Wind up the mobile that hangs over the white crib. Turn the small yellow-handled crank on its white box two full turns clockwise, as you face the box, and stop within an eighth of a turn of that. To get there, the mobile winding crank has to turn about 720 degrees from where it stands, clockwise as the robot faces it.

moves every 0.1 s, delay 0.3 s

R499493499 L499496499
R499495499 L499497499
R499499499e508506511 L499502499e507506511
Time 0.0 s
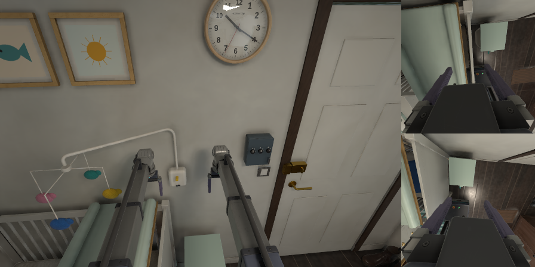C529 R523688435500600500600500509080e523624407 L438687428500600500600500509080e438624400

R499506498e507513511 L499508498e507513511
R499512498e507519510 L499515499e507519510
R499518499e507522511 L499521499e507522511
R499523499e507524511 L499526499e507524511
R499523499e507524511 L499526499e507524510
R499524499e507524511 L499526499e507524510
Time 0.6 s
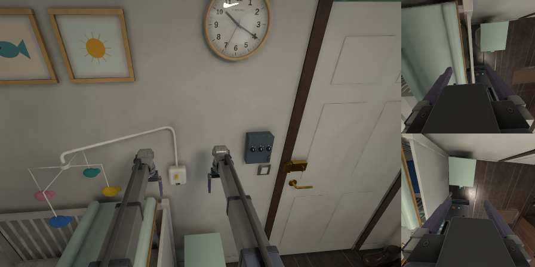C529 R523688435500600500600500509080e523625407 L438687428500600500600500509080e438625400

R499524499e507524511 L499527499e507524510
R499523499e507524510 L499526499e507524510
R499524499e507524510 L499527499e507524510
R499523499e507524510 L499526498e507524510
R499524499e507524510 L499526498e507524510
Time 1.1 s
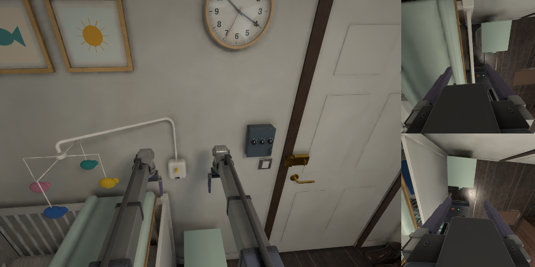C529 R523688435500600500600500509080e523625407 L438687428500600500600500509080e438625400

R499523499e506524510 L499526499e507524510
R498523499e506524510 L499526499e506524510
R498524499e506524510 L499526499e506524510
R499523499e506524509 L499525499e506524510
R499519498e507524509 L499522499e506524510
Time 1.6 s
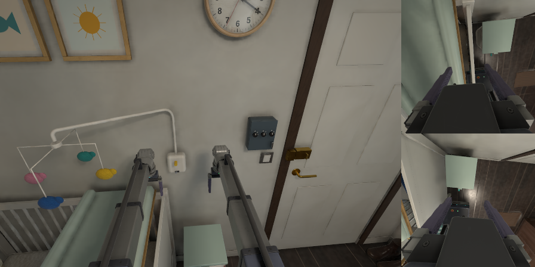C529 R523688435500600500600500509080e523625408 L438687428500600500600500509080e438625400

R499514498e507521509 L499517499e506521510
R499506499e507512509 L499508499e506512510
hold
hold
hold
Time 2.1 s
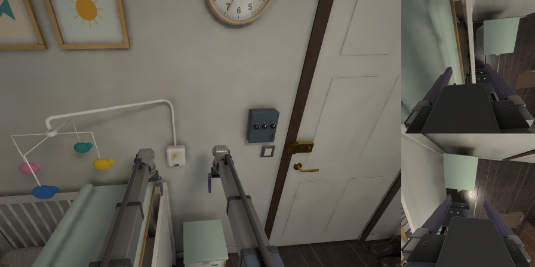C529 R523688435500600500600500509080e523624408 L438687428500600500600500509080e439624400

hold
R499493499
L499496500501500500468
L504495505505500500500
L511494512511500501500
L517492518516500501500
L519489522519500501500
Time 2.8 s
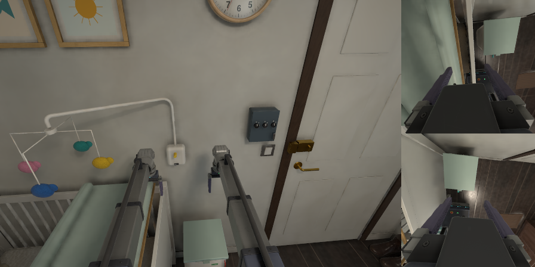C529 R523688435500600500600500509080e523624408 L438687429500600501600500509080e439624400

L520486524521500501500
L520483525522500502500
L519479524522501502500
L518476523521501502500
L517473522521500501500
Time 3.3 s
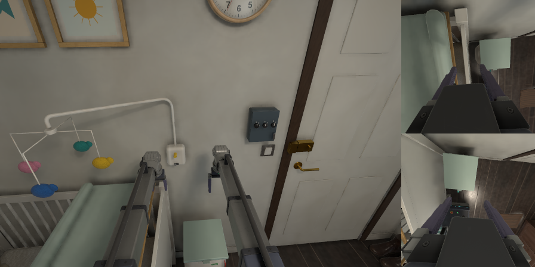C529 R523688435500600500600500509080e523624408 L448684439497595530600500509048e449624392

L517470522522500501500
L516467520522500501500
L515465519521500501500
L515463517521500502500
L514461515521501502500
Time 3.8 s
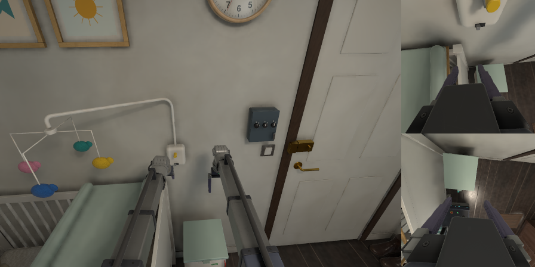C529 R523688435500600500600500509080e523624408 L457674451495578562600500508048e458624384

L511463511519501501500
L509468508515500501500
L505479504509500501500
hold
hold
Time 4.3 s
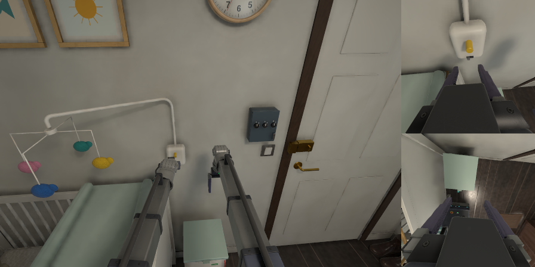C529 R523688435500600500600500509080e523624408 L464658459494553584600500508048e465624378

hold
hold
hold
L496496508500500500482
L495495517
L495495523
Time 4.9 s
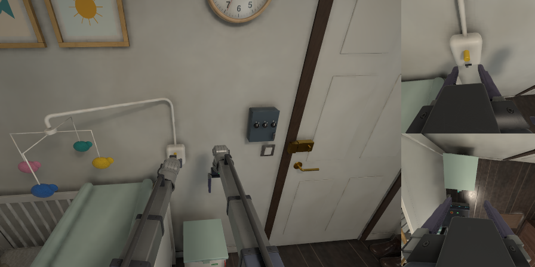C529 R523688435500600500600500509080e523624408 L465655460493549587600500508048e465624378

L496496522
L497495517
L498495512
hold
L499495501
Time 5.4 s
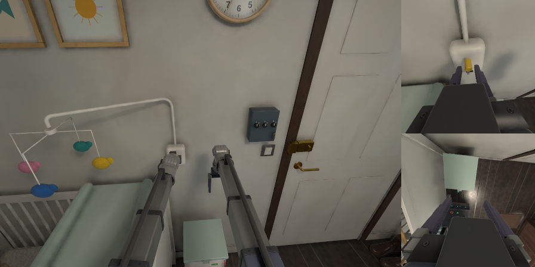C529 R523688435500600500600500509080e523624408 L464655470493548587600500508030e464624387

L499495499
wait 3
L499495499500500499496
hold
hold
L498495499500500500496
hold
L499495499500500500496
